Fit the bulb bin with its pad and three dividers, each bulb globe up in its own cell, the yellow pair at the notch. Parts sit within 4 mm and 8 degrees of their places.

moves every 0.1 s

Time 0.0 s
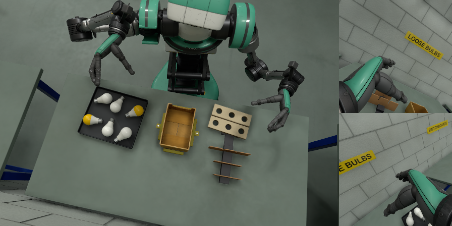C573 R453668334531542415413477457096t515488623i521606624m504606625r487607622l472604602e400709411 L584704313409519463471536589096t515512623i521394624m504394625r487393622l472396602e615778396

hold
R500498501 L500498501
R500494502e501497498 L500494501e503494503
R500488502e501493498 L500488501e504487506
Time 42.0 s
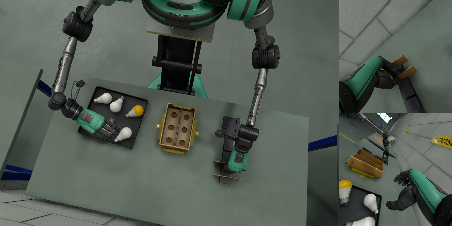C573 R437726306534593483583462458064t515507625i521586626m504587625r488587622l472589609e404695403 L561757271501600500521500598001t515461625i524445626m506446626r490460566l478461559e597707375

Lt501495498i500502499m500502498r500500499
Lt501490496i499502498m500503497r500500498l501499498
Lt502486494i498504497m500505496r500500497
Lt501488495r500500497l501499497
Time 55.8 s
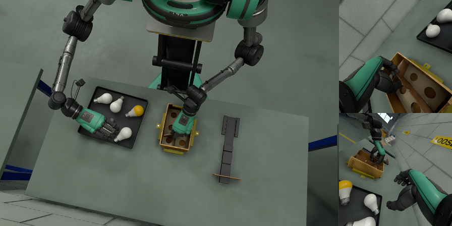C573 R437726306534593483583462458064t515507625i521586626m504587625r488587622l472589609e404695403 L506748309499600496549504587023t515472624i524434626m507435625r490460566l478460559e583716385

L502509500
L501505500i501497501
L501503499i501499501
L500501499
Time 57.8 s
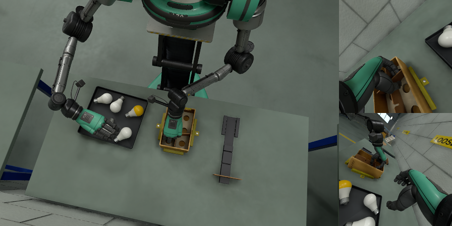C573 R437726306534593483583462458064t515507625i521586626m504587625r488587622l472589609e404695403 L496751306501600502520498598023t515472624i524435625m506435625r490460566l478460559e571716377

Lt500496500i500504500m500504500
Lt500495500i500505500m500505500
Lt500495500i500505500m500505500
Lt500495500i500505500m500505500
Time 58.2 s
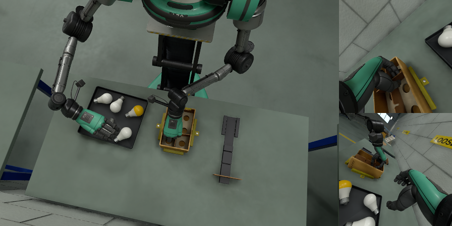C573 R437726306534593483583462458064t515507625i521586626m504587625r488587622l472589609e404695403 L496751306501600502520498598012t515467624i524440625m506440625r490460566l478460559e571716377

Lt500495500i500505500m500505500
Lt500495500i500505500m500505500
Lt500495500i500506500m500505500
Lt500495500i500506500m500505500
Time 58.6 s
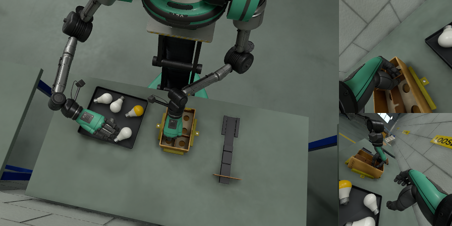C573 R437726306534593483583462458064t515507625i521586626m504587625r488587622l472589609e404695403 L496751306501600502520498598002t515462625i524445626m506445625r490460566l478460559e571716377

Lt500504500i500495500m500495500
Lt500508499i500490500m500491499
Lt500509499i500488500m500490499
Lt500504500i500495500m500496500
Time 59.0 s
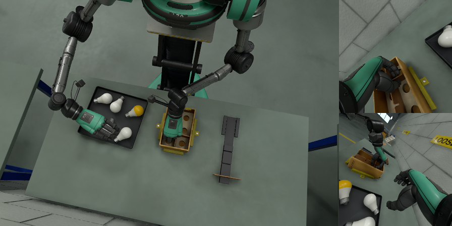C573 R437726306534593483583462458064t515507625i521586626m504587625r488587622l472589609e404695403 L496751306501600502520498598018t515469624i524436626m506437625r490460566l478460559e571716377

Li500500499
Li500502499m500502500
Lt500499500m500501500
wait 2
L500489500
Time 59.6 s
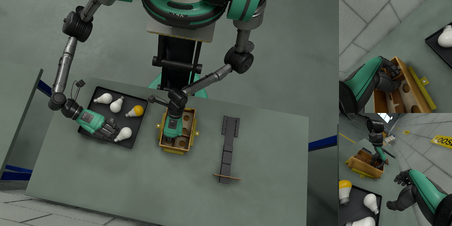C573 R437726306534593483583462458064t515507625i521586626m504587625r488587622l472589609e404695403 L496751307501600502520497598016t515468625i524438625m506438625r490460566l478460559e571716377

L502478499t500503500i500497500m500497500
L508474494
L517478487
L530486478
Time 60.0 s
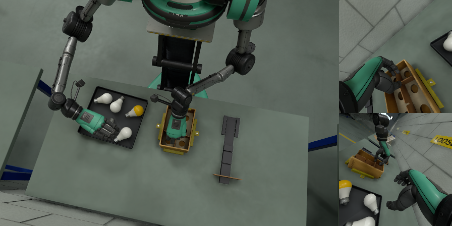C573 R436726306534593483583462458064t515507625i521586626m504587625r488587622l472589609e404695403 L500741303501600502520498598022t515471625i524435625m506435625r490460566l478460559e573715375

L541494470
L547498466499500500500
L548499465
L546501466
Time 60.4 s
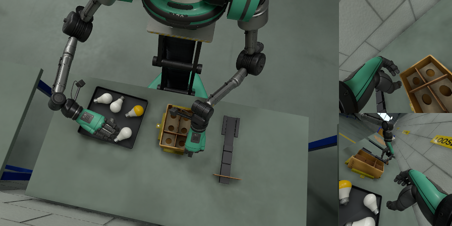C573 R437726305534593483583462458064t515507625i521586626m504587625r488587622l472589609e404695403 L517740290501600502520498598022t515471625i524435625m506435625r490460566l478460559e582711371

L545503467
L545503467499499500500
L546504467
L546504467499500500500
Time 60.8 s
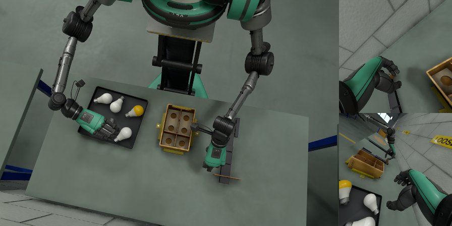C573 R437726306534593483583462458064t515507625i521586626m504587625r488587622l472589609e404695403 L538742274501600502520498598022t515471625i524435625m506435625r490460566l478460559e589707368

L545504467e514487489
L543504468499500500500e512487488
L540504470498499500500
L531503477
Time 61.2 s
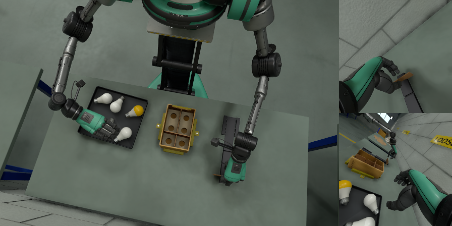C573 R437726305534593483583462458064t515507625i521586626m504587625r488587622l472589609e404695403 L555744260501600500520500598022t515471625i524435625m506435625r490460566l478460559e594702363

L522502485
L512501493
L504500498
hold
hold
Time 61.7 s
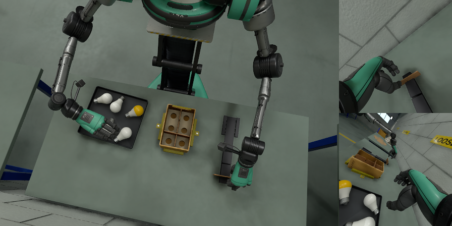C573 R437726306534593483583462458064t515507625i521586626m504587625r488587622l472589609e404695403 L560745257501600500520500598022t515471625i524435625m506435625r490460566l478460559e594700361

hold
L499508500
L499515500t500497500i500502500m500503500
L500517500t500496499i500501500m500501500
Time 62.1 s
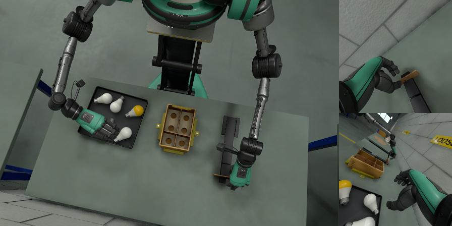C573 R437726306534593483583462458064t515507625i521586626m504587625r488587622l472589609e404695403 L559749257501600500520500598019t515470625i524436625m506436625r490460566l478460559e593701361

L500515500t501491498i499503499m500503499r500500498l501500499
L500514500t500499500i499500500m500501500r499500500l501501501
L500513500t500497500i500501500m500502500r500500499l501500500
L500512500t500494498i500503499m500503499r500500498l500500498
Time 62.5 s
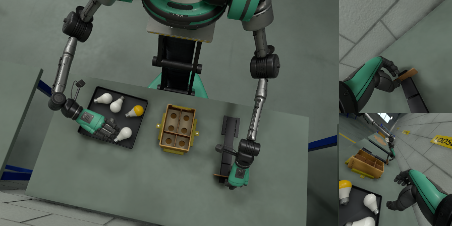C573 R437726306534593483583462458064t515507625i521586626m504587625r488587622l472589609e404695403 L559755257501600500520500598013t515465624i523437625m506438625r490460565l479461559e592702361

L500511500t500502500i500499500m500499500r500500501l500500501
L500507500500501500500t500505501i500500501m500499501l500500501
hold
hold
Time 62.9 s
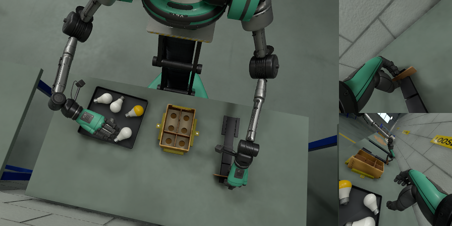C573 R437726305534593483583462458064t515507625i521586626m504587625r488587622l472589609e404695403 L559757257501600500520500598016t515468624i523437626m506438626r490460566l479461559e591702361

Lt500498500i500503500m500503500
Lt500495500i500506500m500506500
hold
Lt500496500i500506500m500506500
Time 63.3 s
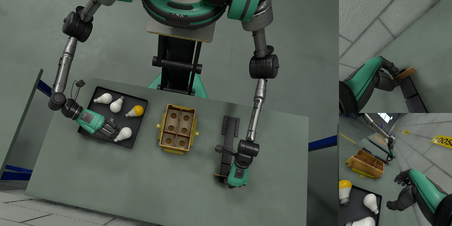C573 R437726306534593483583462458064t515507625i521586626m504587625r488587622l472589609e404695403 L559757257501600500520500598006t515464624i523443626m506443626r490460566l479461559e591702361

Lt500496500i500506500m500506500
Lt500496500i500506499m500506499
Lt500498500i500504499
Lt500496498m500502498r500500499
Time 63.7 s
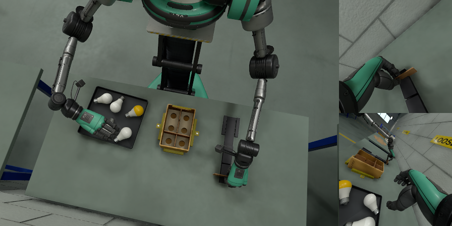C573 R437726306534593483583462458064t515507625i521586626m504587625r488587622l472589609e404695403 L559757257501600500520500598000t515463625i524448626m507448626r490460566l479461559e591702361

Lt501491497i499503499m499503498r500500497l500500498
Lt501487495i498505498m499505497
Lt501489496r500500497l501500497
L500498501t501489496m500506497r500500497
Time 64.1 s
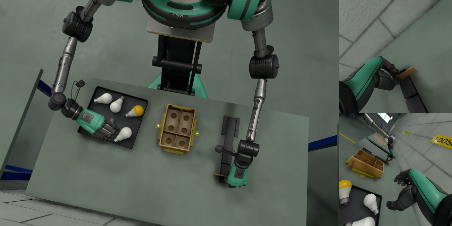C573 R437726305534593483583462458064t515507625i521586626m504587625r488587622l472589609e404695403 L559757257501600500520500598000t515461624i523448626m506448625r490460563l479461557e591702361

L500491500i499506498r500500497l501499498
L500483500r500500497l500500498
L499476501
L497473503r500499497l500500498
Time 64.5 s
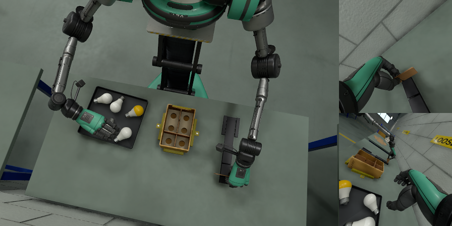C573 R437726305534593483583462458064t515507625i521586626m504587625r488587622l472589609e404695403 L559751257501600500520500598000t515461624i524448626m507448625r490460560l479460555e593701361

L493473508500501500500
L488475514500502500500r500499498l500499498
L480479524500503500500
L473481532501504500500r500499498l500499498
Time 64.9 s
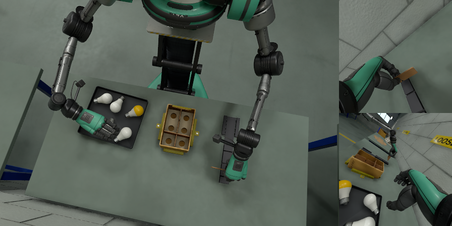C573 R437726305534593483583462458064t515507625i521586626m504587625r488587622l472589609e404695403 L553740265501600499523501597000t515461624i524448626m507448625r490459557l478459552e596702364

L468483537501505500500
L466483538500505500500
L465486539500505501500r499498499l500499500
L465488540501505501500
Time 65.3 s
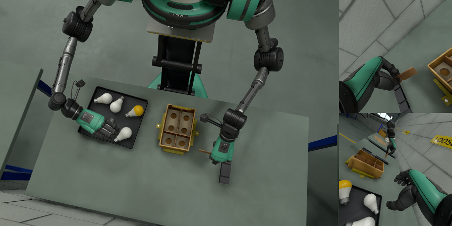C573 R437726306534593483583462458064t515507625i521586626m504587625r488587622l472589609e404695403 L539733281500600499530501595000t515461624i524448626m507448625r490457556l478458551e598704370

L465492540501506500500
L464495539501506500500
L465499539501505500500
L466502539500505500500
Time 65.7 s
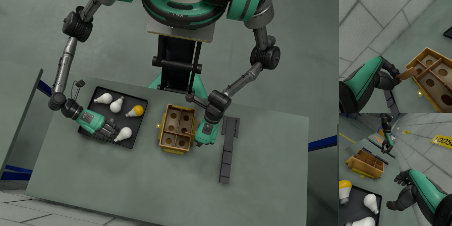C573 R437726306534593483583462458064t515507625i521586626m504587625r488587622l472589609e404695403 L525731298500600499537501593000t515461624i524448626m507448625r490457556l478458551e596708375

L466505539500505500500
L466507538501505500500
L469507535501504501500
L474506531500504501500
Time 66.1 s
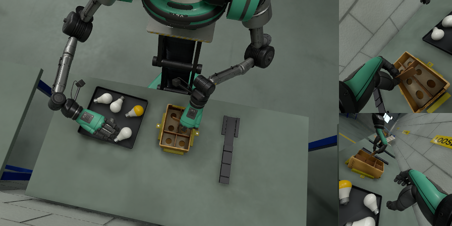C573 R437726306534593483583462458064t515507625i521586626m504587625r488587622l472589609e404695403 L513734312500600499542501591000t515461624i524448626m507448625r490457556l478458551e592712380

L480504523500503500500
L487503515501502500500
L493502507
hold
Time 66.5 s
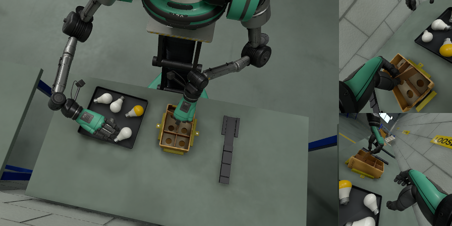C573 R437726306534593483583462458064t515507625i521586626m504587625r488587622l472589609e404695403 L507735320500600499545501589000t515461624i524448626m507448625r490457556l478458551e590713382

L500500500
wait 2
L500501500499500500500t502489497
L500503500497500502500
L500505500496500503500
